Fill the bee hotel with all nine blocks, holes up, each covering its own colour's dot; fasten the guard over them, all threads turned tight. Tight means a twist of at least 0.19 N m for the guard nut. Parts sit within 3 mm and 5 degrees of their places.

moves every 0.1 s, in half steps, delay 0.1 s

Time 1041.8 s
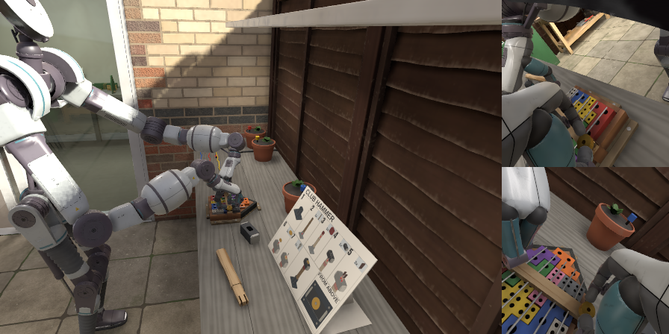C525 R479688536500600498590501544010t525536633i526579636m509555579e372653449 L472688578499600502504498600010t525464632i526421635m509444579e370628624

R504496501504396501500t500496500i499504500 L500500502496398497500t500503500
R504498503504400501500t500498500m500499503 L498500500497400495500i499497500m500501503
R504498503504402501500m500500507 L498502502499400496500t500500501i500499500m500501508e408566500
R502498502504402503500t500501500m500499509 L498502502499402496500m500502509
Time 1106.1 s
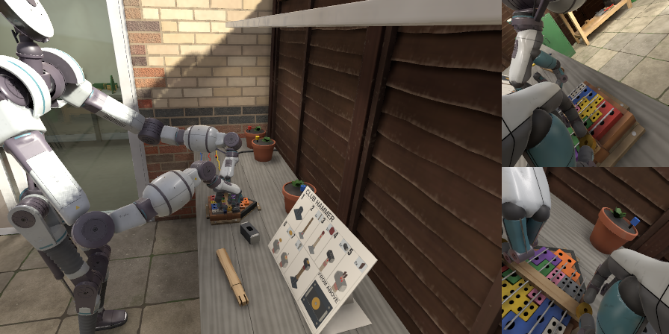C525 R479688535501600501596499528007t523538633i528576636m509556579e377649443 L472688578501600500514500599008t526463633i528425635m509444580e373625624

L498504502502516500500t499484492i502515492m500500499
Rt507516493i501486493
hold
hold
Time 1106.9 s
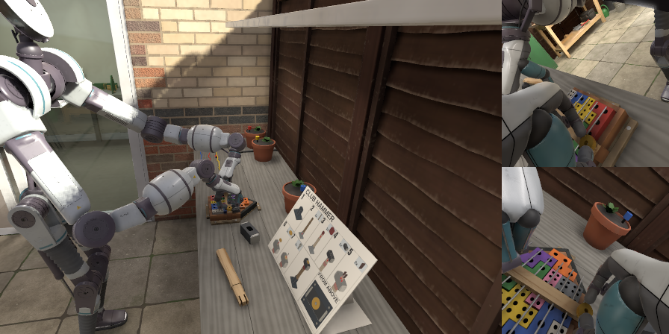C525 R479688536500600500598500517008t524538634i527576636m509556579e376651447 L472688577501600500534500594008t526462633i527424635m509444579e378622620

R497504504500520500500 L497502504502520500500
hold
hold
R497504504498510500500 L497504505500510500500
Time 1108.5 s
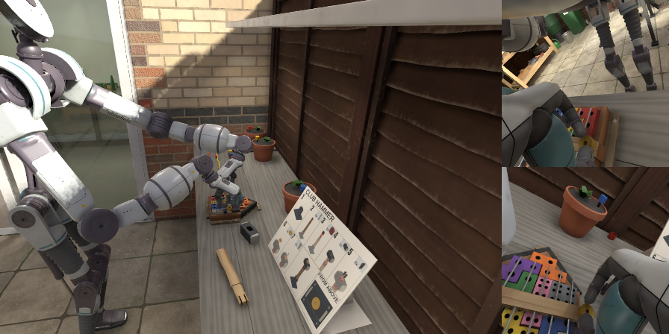C525 R479688536501600500600499491008t524538634i527576636m509556579e374654456 L471688577500600500567500574008t525462633i526424635m509444579e387615613

hold
L500500500500500500500
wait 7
Rt506517491
R497504504502508500500 Lt499491496i502509496
R499504506502520500500 Lt500499500i500501500
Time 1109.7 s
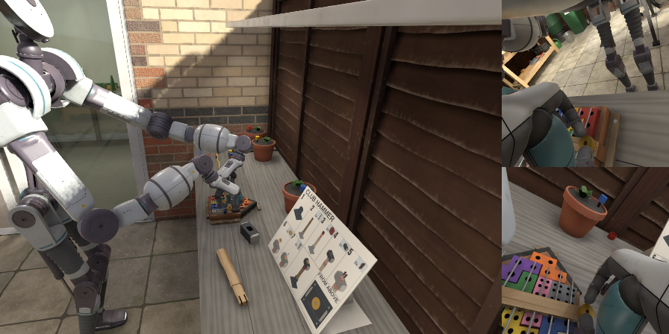C525 R479688536501600500600499490008t524538634i527576636m509556579e374654456 L471688577500600500566500575008t525462633i526424635m509444579e386615613

R499504506500522502500 Lt500501500i500499500
R499504506498514502500
Lt500502500i500498500
R499504504500502500500 Lt499504500i499495500m500501505
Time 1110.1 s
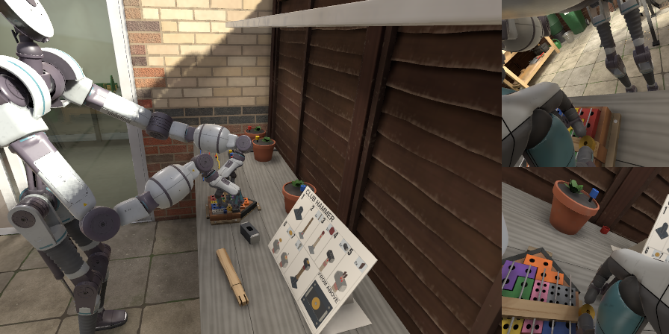C525 R479688536500600500598500479008t524538634i527577636m509556579e374655460 L471688577500600500567500575009t525463633i527424635m509444579e387615613

Lt499504500i499494500m500502509
Li499495500m500502509
Lt500501500m500500507
R500500500500500500500 Lm500499505
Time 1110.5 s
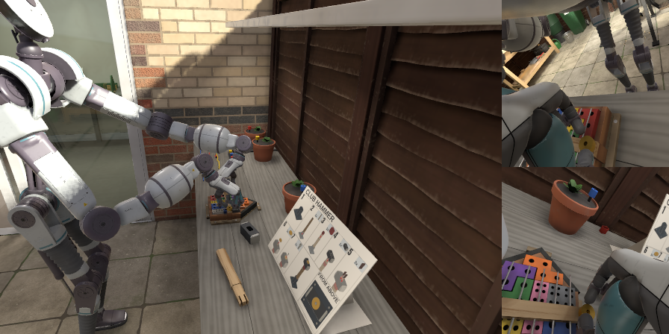C525 R479688536500600500598500479008t524538634i527577636m509556579e374655460 L471688577500600500567500574015t524467633i526417635m509447589e387615613

hold
hold
hold
Rt504511495i501491496
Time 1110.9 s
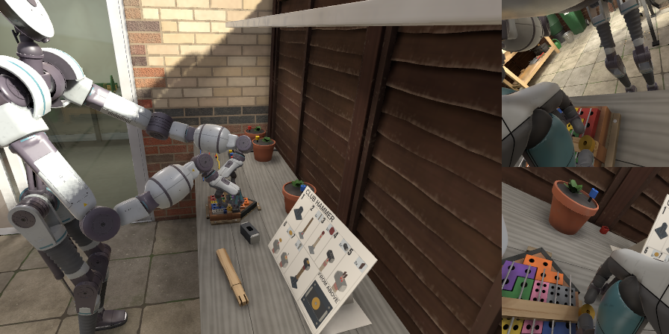C525 R479688536500600500598500480008t525538634i527576636m509556579e374655460 L471688577500600500567500575015t524467633i526417635m509445593e387615613

Rt501502499i500498499
Rt500499500i500501500
hold
Rt500498500i500502500
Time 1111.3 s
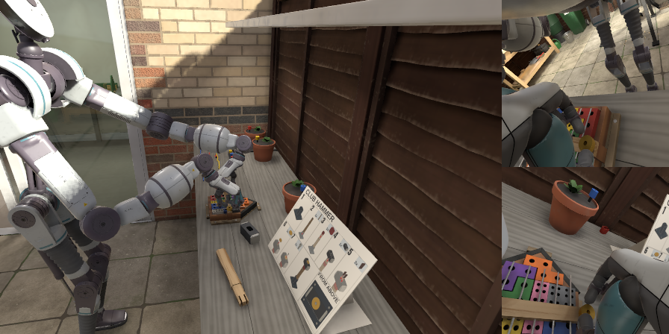C525 R479688536500600500598500479009t525537634i527577636m509556579e374655460 L471688577500600500567500575015t524467633i525417635m509445593e387615613

Rt500497500i500504500m500499503
Rt500495500i499506500m500498508
Rt500497500m500498509
Ri499502499m500499509
Rm500500506
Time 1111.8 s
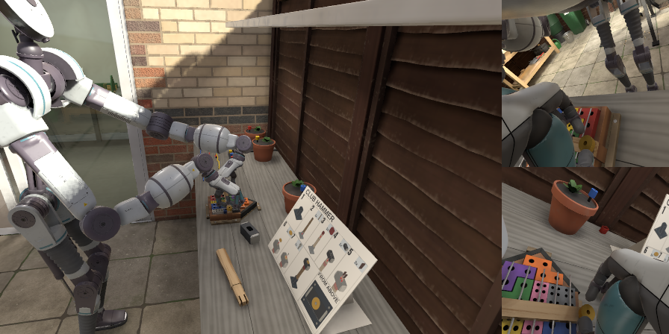C525 R479688536500600500598500479015t525533634i526583636m509554587e374655460 L471688577500600500567500574015t524467633i525417635m509445593e387615613

hold
Rt500501499m500501502
hold
hold
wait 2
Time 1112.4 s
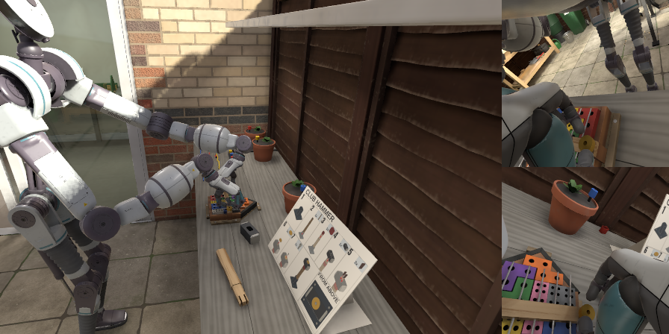C525 R479688536500600500598500479015t525533633i526583635m509554592e374655460 L471688577500600500567501574015t524467633i525417635m509445593e387615613

R502502500
hold
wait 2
R500488500
R498476498t500498500i500502500
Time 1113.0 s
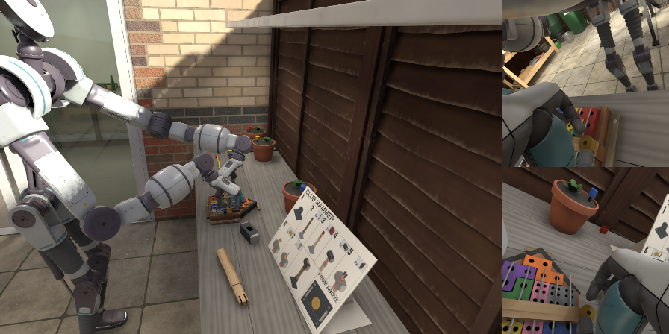C525 R479688536500600500598500479015t525533633i526583635m509555592e374655460 L471688577500600500567501574015t524467633i525417635m509445593e387615613

R499452496t499494500i499506500
R498436491t500491501i499509500 L500498500
R499420475499496494500t499490505i498510505 L500488500500502500500
R495416454498494487500t497490511i497508510e505490446 L500474500t500501500i500498500
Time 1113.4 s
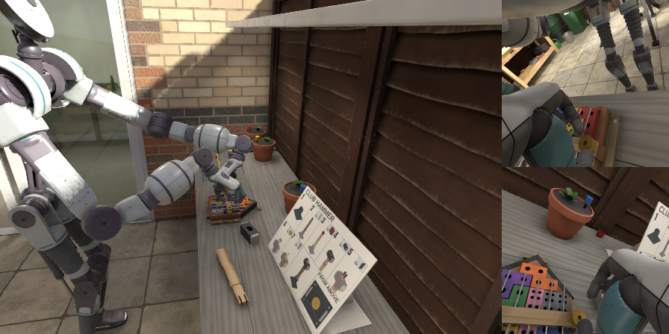C525 R479677535501600500598499479026t524526634i525590635m509555593e376653458 L471688577500600500567501574015t524467633i525417635m509445593e387615613

R491424431497490483500t496490514i498507513 L498452502502498498500t500505500i500495500
R488434416498490481500t499493513i499504511 L497432505502494498500t500509502i499492500
R489450404498490481500 L494426519503482495500t499510505i498490504
R488462400498490481500t500497503i499503503 L491430533502470492500t497510510i498493508
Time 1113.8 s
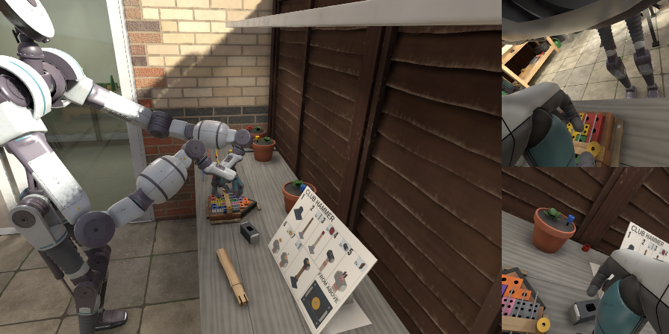C525 R478662521514599499598486486043t521514650i522600651m509555593e372652440 L471677578501600501565499576025t524474635i525410636m509445593e384615620

R486478395498490481500t500499501i499503502e450482382 L489444543502464490500t496510514i497490514
R487488393496490481500e443476378 L491452547500462490500t498507513i498496512
R489496392496490481500e437470379 L490462549500462490500t500504507
R487502391496490481500 L490468551500462488500t501503503i500498503
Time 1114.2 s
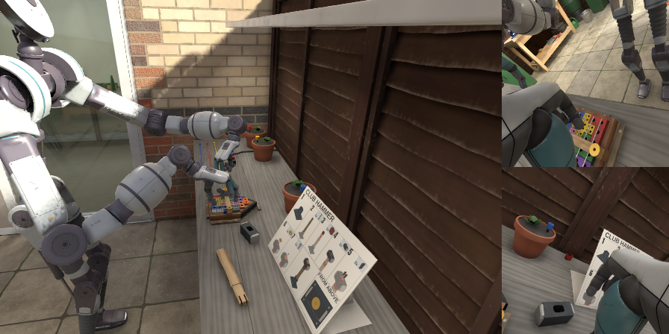C525 R476657499527596498596473494045t522513652i521603653m509555593e361647416 L469666587508600504543493590043t521486650i521400651m509445593e373617633

R487502391496490481500 L491474553500462488500t501501500
R488502396496490481500 L491476557498462487500t500499500
R490502406495492483500 L490480559498464487500t500501500i500499500
R490502416496494487500e446454422 L488484561498464487500
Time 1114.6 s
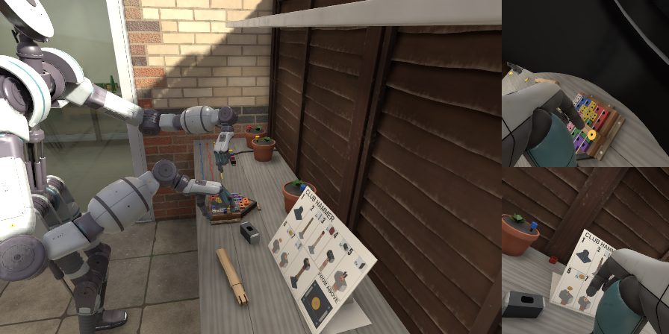C525 R474657478540592498592460502045t522513652i521603653m509555593e346639396 L468660598515599507517490598044t522486652i521397653m509445593e361620644

R493502431498496491500 L488488561497464485500
R497502446497496493500 L490492561497464485500
R497500465 L490494561497464485500
R498498477 L489496563497464485500
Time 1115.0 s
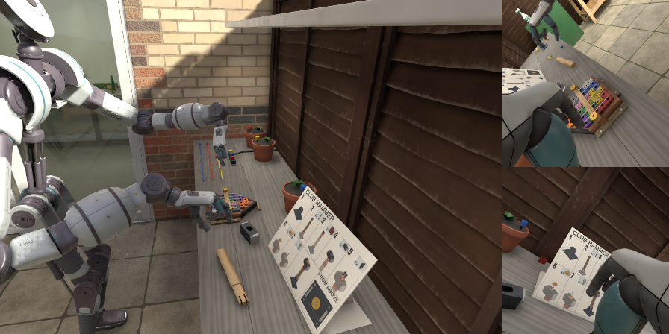C525 R473657465546589498589454506045t522513652i521603653m509555593e339632386 L466657611522597510490491599046t522488652i521397653m509445593e348623653

R498502489 L487502563495464485500
L489502563495464485500
L489502563493464484500
L489502563493464484500
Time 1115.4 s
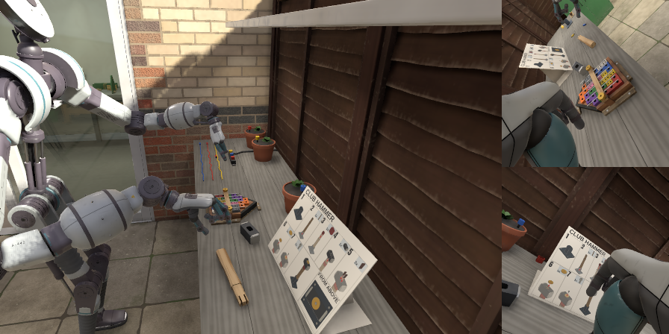C525 R472657463546589498589454506045t522513652i521603653m509555593e339631385 L464657624528595514464497593046t522488652i521397653m509445593e334626659

L488502561493466482500
L488500561493466482500
L488502559493466482500
L490502559491466484500
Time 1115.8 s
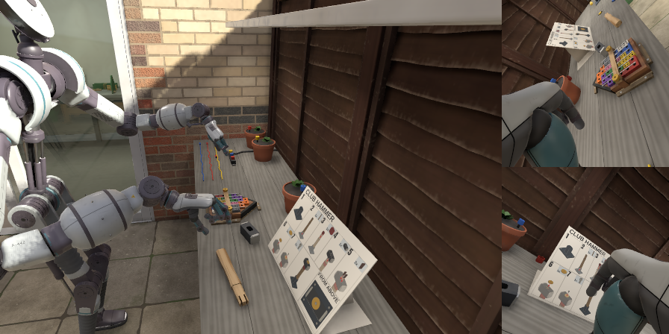C525 R472657463546589498589454506045t522513652i521603653m509555593e339631385 L462657636535592516443507582046t522488652i521397653m509445593e320629661

L491502557493470484500
L491500553493474486500
L490502549496480489500
L493500545498486491500
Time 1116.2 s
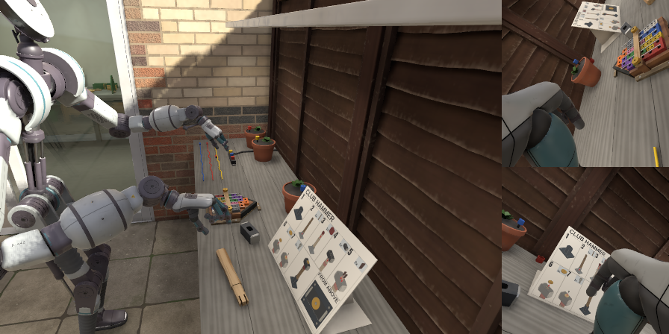C525 R472657463546589498589454506045t522513652i521603653m509555593e339631385 L460657648540590519428518567046t522488652i521397653m509445593e311632662

L495500536
L497500524498496498500
L498502512
hold
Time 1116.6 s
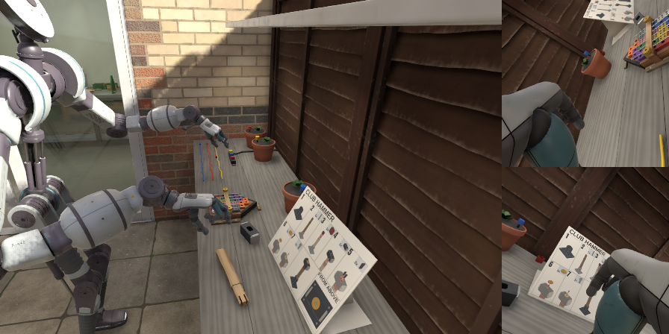C525 R472657463546589498589454506045t522513652i521603653m509555593e339631385 L459657655542589520426521563046t522488652i521397653m509445593e308632662

hold
hold
hold
hold
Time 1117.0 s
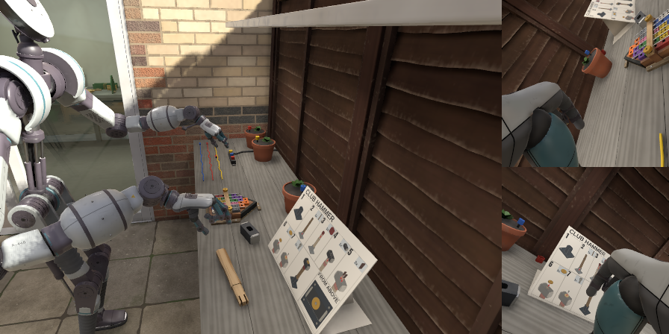C525 R472658463546589497589454506045t522513652i521603653m509555593e339631385 L459657655542588520426521563046t522488652i521397653m509445593e308631662

hold
hold
hold
hold
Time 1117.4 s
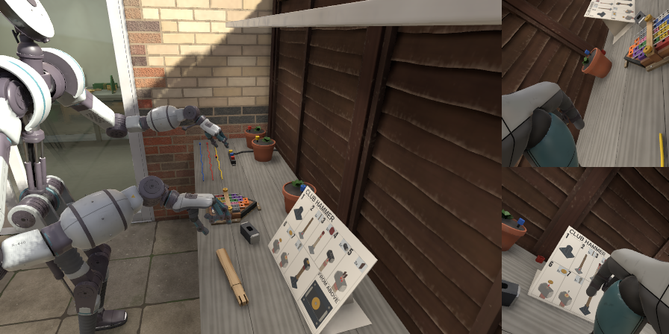C525 R472658463546589497589454506045t522513652i521603653m509555593e339631385 L459657655542588520426521563046t522488652i521397653m509445593e308631662

done
